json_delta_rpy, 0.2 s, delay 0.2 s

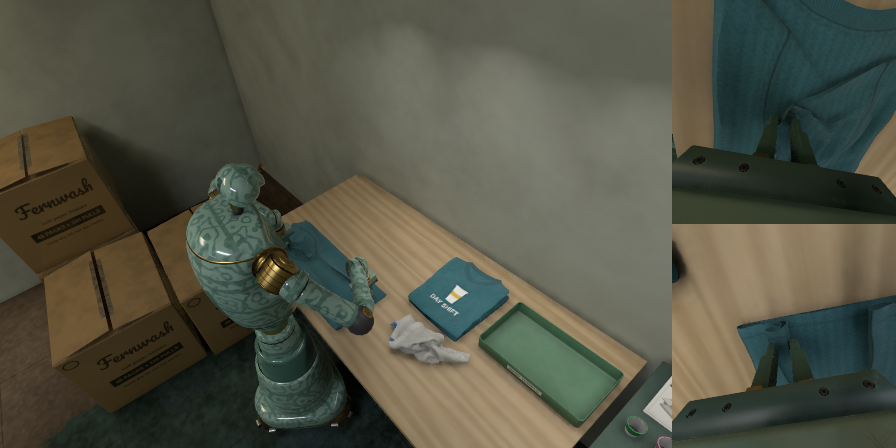R 391 -158 32, 17 2 -98, -98 -6 -18, 18. L 248 324 37, 16 1 -99, 99 6 16, 18. Base. Camera -119 -1101 1428, 31 68 -67, 84 -52 -14

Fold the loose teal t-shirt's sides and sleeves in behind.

{"right": {"position": {"x": -3.7, "y": 0.0, "z": 10.2}, "rotation": {"roll": -0.4, "pitch": 1.7, "yaw": 0.0}}, "left": {"position": {"x": -3.8, "y": 0.1, "z": 10.1}, "rotation": {"roll": 0.2, "pitch": 1.7, "yaw": -1.8}}}
